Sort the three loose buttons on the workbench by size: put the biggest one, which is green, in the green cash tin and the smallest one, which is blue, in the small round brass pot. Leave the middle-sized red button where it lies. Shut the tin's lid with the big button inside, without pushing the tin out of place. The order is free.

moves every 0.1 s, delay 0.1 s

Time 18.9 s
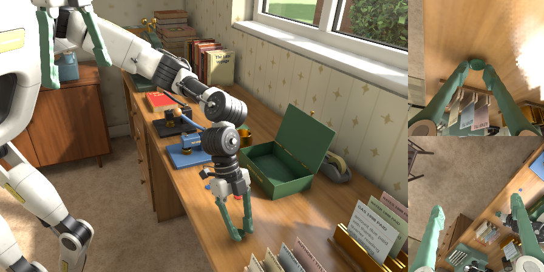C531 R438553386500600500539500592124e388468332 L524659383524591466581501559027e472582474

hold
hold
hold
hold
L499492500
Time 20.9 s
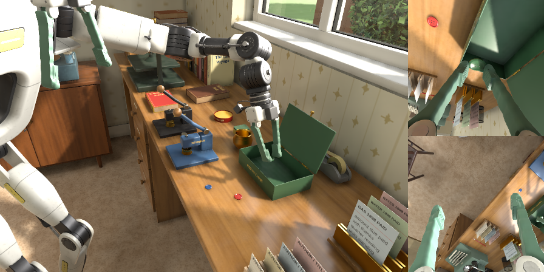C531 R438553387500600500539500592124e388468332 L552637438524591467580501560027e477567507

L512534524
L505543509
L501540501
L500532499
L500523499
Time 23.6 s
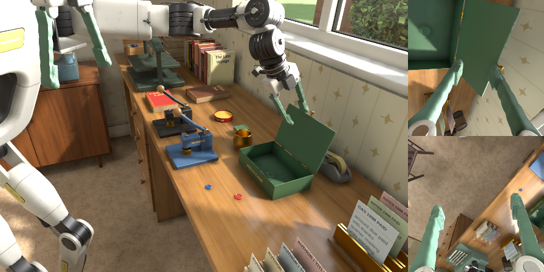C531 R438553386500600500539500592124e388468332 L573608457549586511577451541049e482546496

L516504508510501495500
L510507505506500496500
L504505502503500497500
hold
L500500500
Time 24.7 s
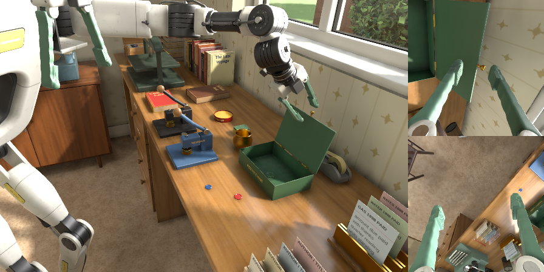C531 R438553386500600500539500592124e388468332 L581609461557579524572438531049e482546491

L509511503
L506509503
L503506501
L497505499
L490505496
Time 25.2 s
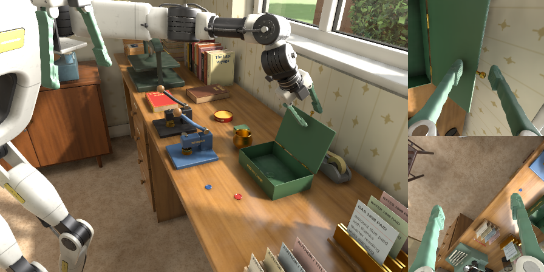C531 R438553387500600500539500592124e388468332 L585614463556579524573439530049e482547487

L482502493
L476498490499500501494
L470498488499500502500
L467498486499500502485e500499506
L469500487e501488503
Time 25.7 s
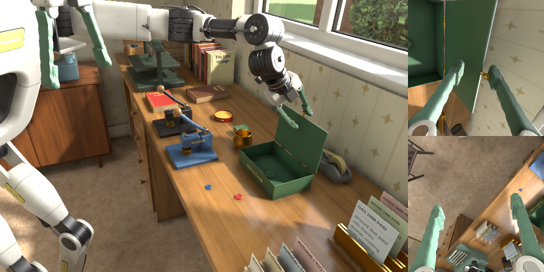C531 R438553387500600500539500592124e388468332 L574614458556579523573439530044e482550493

L472500489500500503500e501477501
L475503491e501477499
L477506492499499503500e500483499
L476514492499499503500e500492499
L477519491499500503509e500494498
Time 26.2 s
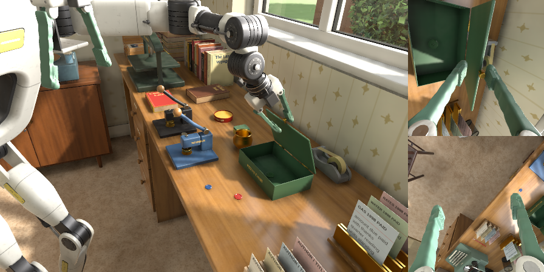C531 R438553386500600500539500592124e388468332 L559616452554581522575441531034e482542495

L476526491e500498496
L480526491499500502516e500497494
L482531493e501499490
L485533494500500502500e501500489
L488530496499500502500e500501492
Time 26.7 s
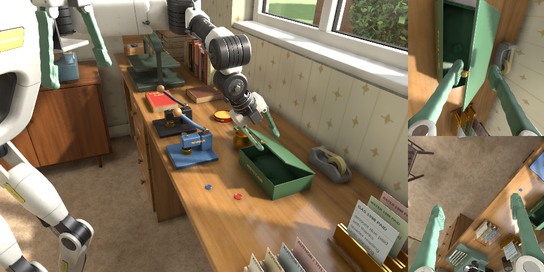C531 R438553386500600500539500592124e388468332 L548630447552583521577444532050e482540492

L492524497499500502500e500504493
L495521498
L496518499
L498511499
L499509499
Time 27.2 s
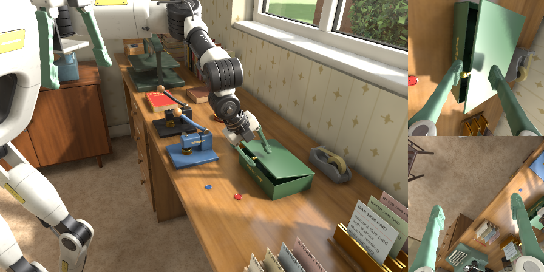C531 R438553386500600500539500592124e388469332 L543643446550584521578446532050e482543489

L499507499
L499505500
L500504500499500501500
L500503500
L500503500500500500500
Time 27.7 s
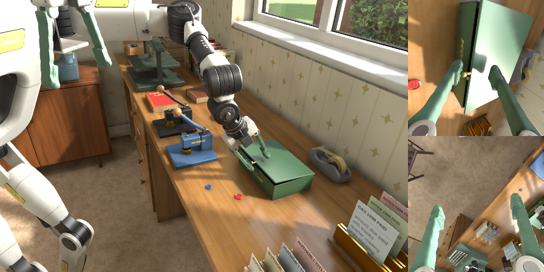C531 R438553386500600500539500592124e388469332 L543647446549585520578447532050e482546489

L500503500
L500503500
L500503500
L500503500
L500503500
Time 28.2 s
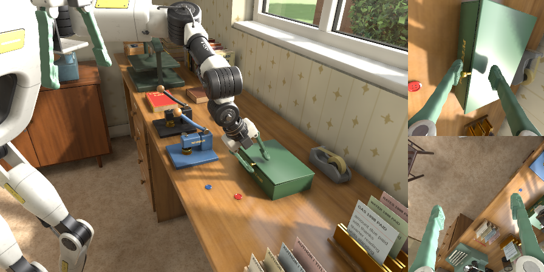C531 R438553386500600500539500592124e388469332 L543648446549585520578447532050e482547488

L500504500
L500504500
L500503500
L500503500
L500503500
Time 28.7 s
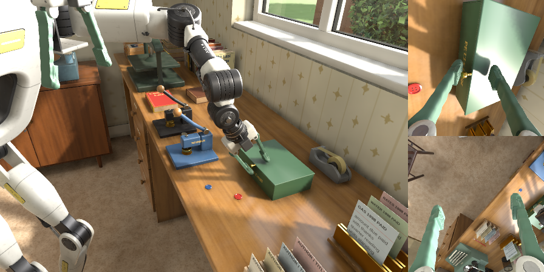C531 R438553386500600500539500592124e388469332 L543650446549585521578447532050e482548488

L500503500
L500502500
hold
hold
L493499497
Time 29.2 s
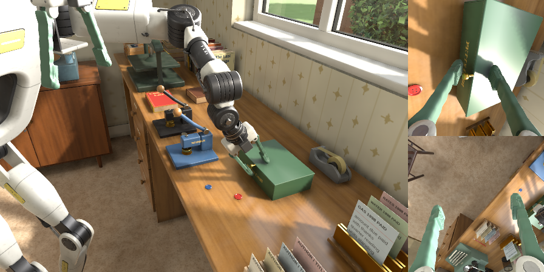C531 R438553386500600500539500592124e388469332 L543651446549585520578447532050e482549488

L486496495500500501500
L484488493498503502500
L485482494496506504500
L486479494495509507500e500482524
L487478494493511509485e498480531
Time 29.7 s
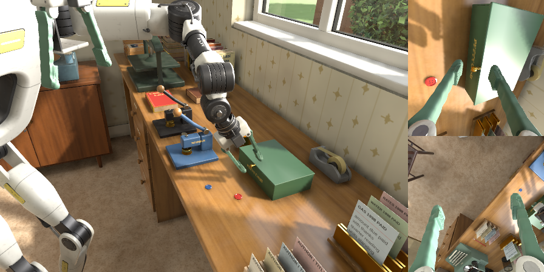C531 R438553386500600500539500592124e388469332 L535646443547587514582451529050e482546492

L482482493492513510500
L475489492492514511500
L465497490492514511500
L460501488492513510500
L460506489492513510500
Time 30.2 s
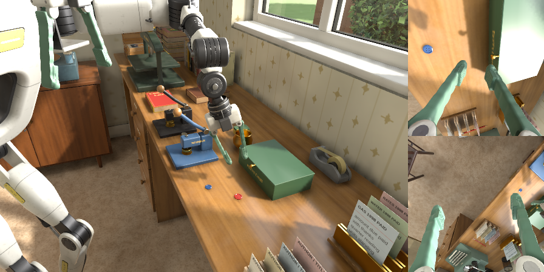C531 R438553386500600500539500592124e388468332 L522639438531595491595470513035e480540508

L464510490492513510500
L470514491491514510500e495509518
L475518492491514511500
L480523494492513511500
L485526496492513510500
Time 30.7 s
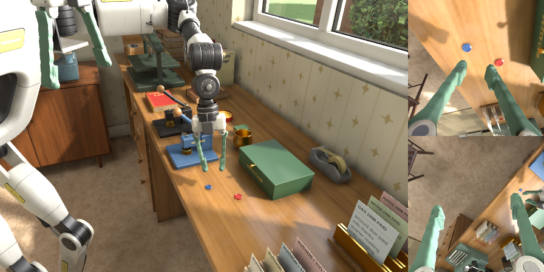C531 R438553387500600500539500592124e388468332 L504646432508596472599489491035e477544519

L490527498492512509500
L495526499493510507500
L498520499495507505500
L499512499497504503500
L500505500
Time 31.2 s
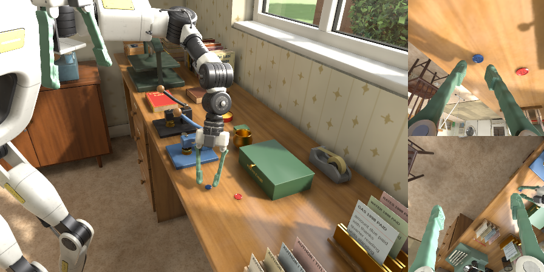C531 R438553387500600500539500592124e388468332 L501659431489591461596500473035e476554520

hold
L500500500500500500500
hold
L500501500
L499505499
L499510499
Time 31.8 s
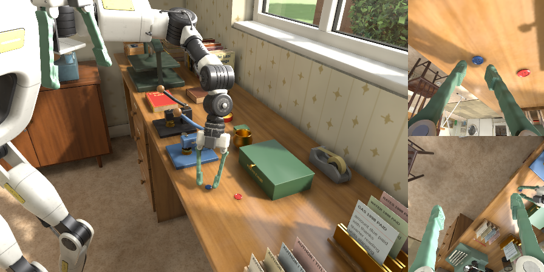C531 R438553386500600500539500592124e388468332 L501660431489591460596500473035e476555519

L500510499
L500507499
L500505499501500500480
hold
L500505499500500500500
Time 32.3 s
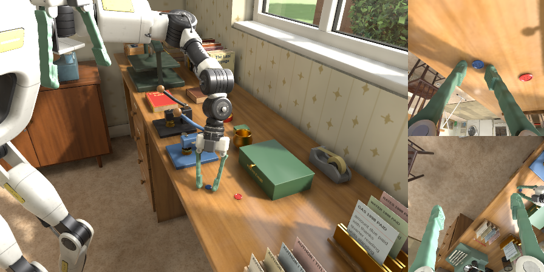C531 R438553387500600500539500592124e388468332 L500663431489591461596500473031e476556518

hold
L500504500
hold
L500503500500500501494
L500498500e501495499
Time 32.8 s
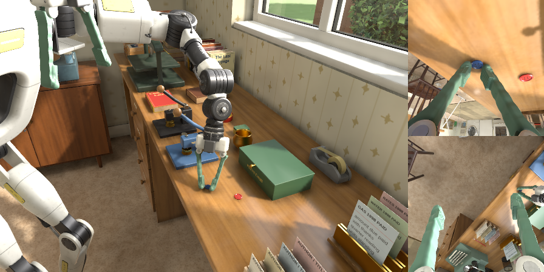C531 R438553387500600500539500592124e388468332 L500663431489591461596500473019e476557518

L500492500500500500500
L501483499
L500480500
L500487500
hold
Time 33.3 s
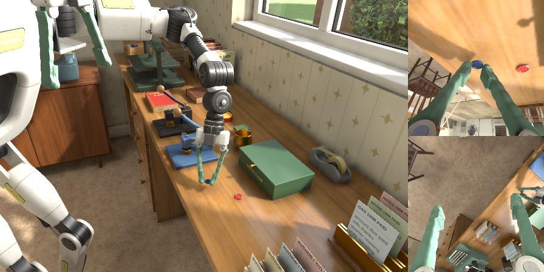C531 R438553387500600500539500592124e388468332 L500656431489591461596500473018e476553519

L500500500
hold
L500498500
L500492500
L501483502
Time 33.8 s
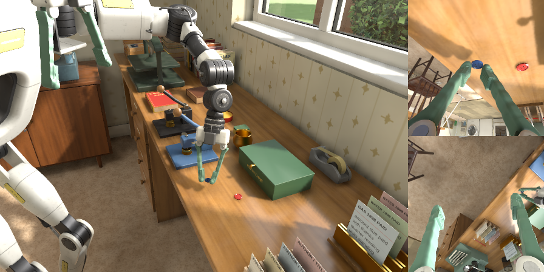C531 R438553387500600500539500592124e388468332 L500656431489591461596500473018e476552520

L505472508500499500500
L510465515500498500500
L515469528500497501500e494481519
L521478539500497501500e491484523
L525487545500498501500e490490522
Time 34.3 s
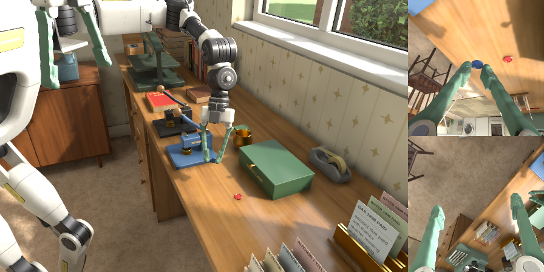C531 R438553386500600500539500592124e388468332 L506640440490591460597500476018e474544527

L526493547500498500500e492494519
L527494547500498500500e492494516
L527494547501498500500
L527494547501498500500
L526495547501497500500
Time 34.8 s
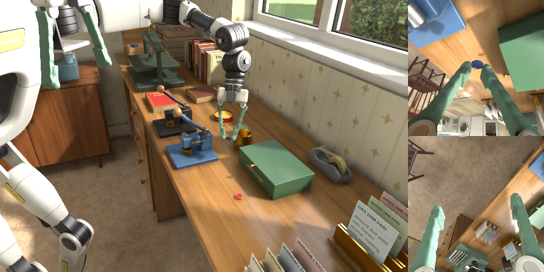C531 R438553387500600500539500592124e388468332 L520636466491591460598500480018e469540537

L526496547
L526497546500498499500
L523504540500497499500
L519512532501497500500e505502490
L512515519
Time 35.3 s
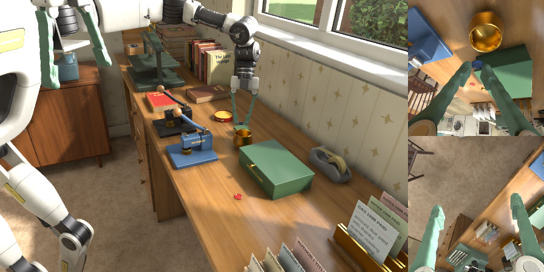C531 R438553387500600500539500592124e388468332 L533636490493591459599500485018e469540538

L505514507501499499500
L500509501
L500503500
L500500500
hold
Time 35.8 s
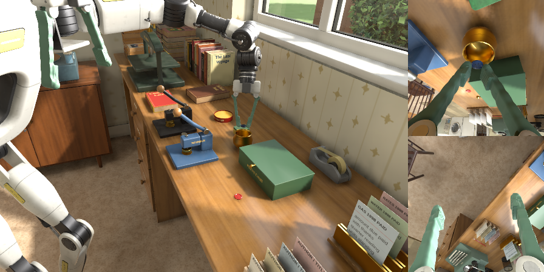C531 R438553387500600500539500592124e388468332 L535641494494591460599500486018e470542535

L500501500
L500505502
L500510503
L501512502
L501512501500499500500
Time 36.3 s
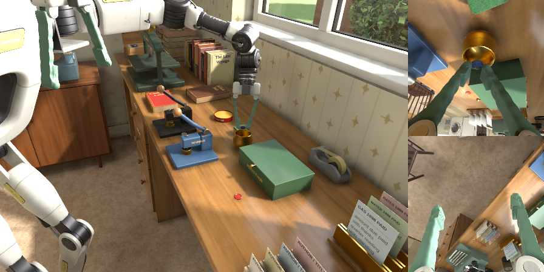C531 R438553387500600500539500592124e388468332 L535644495494591460599500486018e470543535

L501510501
L500509501500500500510
L500505500500500500507
L500502500
hold
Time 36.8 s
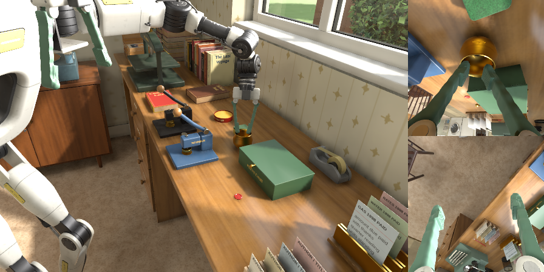C531 R438553387500600500539500592124e388468332 L535648495494591460599500487026e471546534

hold
hold
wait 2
L501494500
L501486500
L501478500
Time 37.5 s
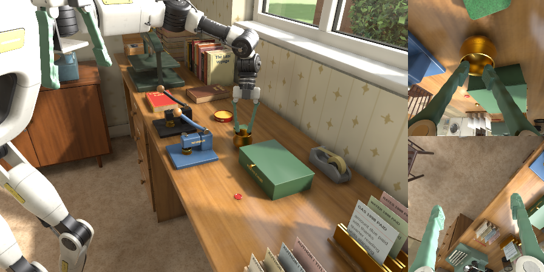C531 R438553387500600500539500592124e388468332 L535646495494591460599500487025e471546534

L500472501500500500540
L500464502500501500540
L501459504500501500540
L501461504500500501540
L500467504500500501529
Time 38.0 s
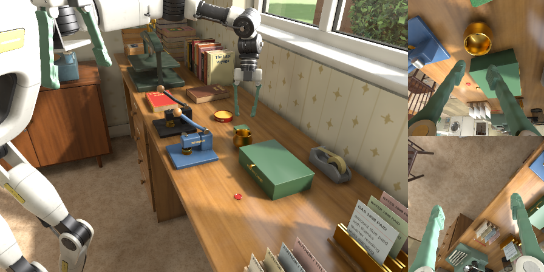C531 R438553386500600500539500592124e388468332 L536628496495591460599499486047e469537537

L500476503e500485499
L500485502e499489498
L500493501
hold
hold
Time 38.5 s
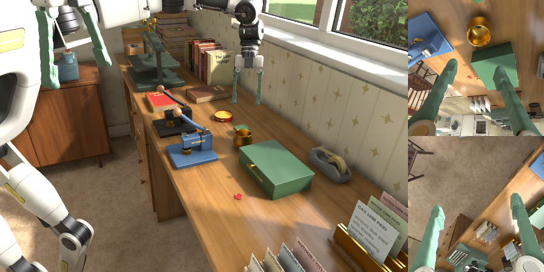C531 R438553386500600500539500592124e388468332 L536618498494591460599500486069e469531537

hold
hold
hold
hold
hold
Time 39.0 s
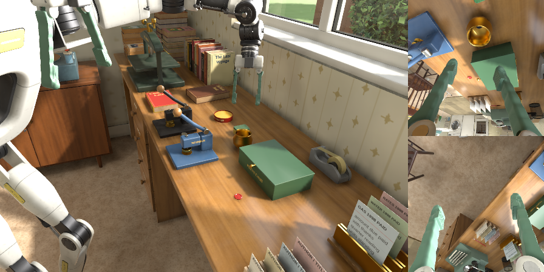C531 R438553386500600500539500592124e388468332 L536618498494591460599500486069e469531537

hold
hold
hold
hold
hold
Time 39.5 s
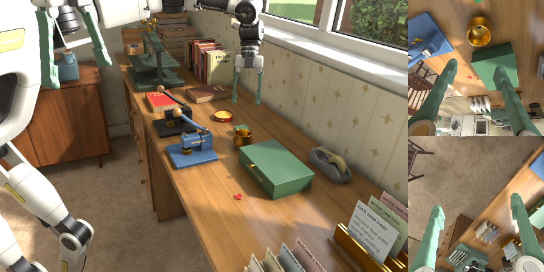C531 R438553386500600500539500592124e388468332 L536619498494591460599500486069e469531537

done
